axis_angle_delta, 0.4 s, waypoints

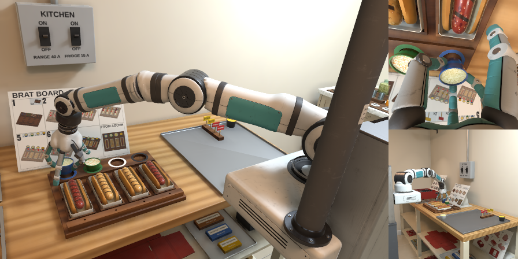R 685 503 75, 20 11 -97, 69 69 22, 51, tips 0 -33 147, 94 -31 143, 20 26 147, -20 27 147, -97 -32 142. Base. Camera -286 631 688, 74 -51 -44, -53 -84 9

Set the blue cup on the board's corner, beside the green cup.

position: 0.0 -0.3 0.0; gripper: 3.6; thumb: 0.0 0.9 -0.3; index: 0.0 0.0 0.0; middle: -0.4 -0.4 -0.1; ring: 0.3 -0.6 -0.2; little: -0.4 -0.1 -0.3
base: 0.0 0.0 0.0
